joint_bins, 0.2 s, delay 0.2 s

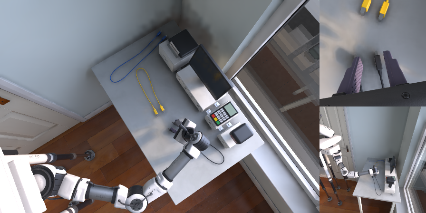R joints 46 79 -74 69 -71 97 -98, 819 -21 47, -17 54 -82, 85 51 16, 36. Torso joints 601. Base. Camera 685 -113 1182, 9 19 -98, 89 -46 0

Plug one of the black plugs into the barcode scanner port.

133 122 129 134 126 120 123 44 128 128 128 128
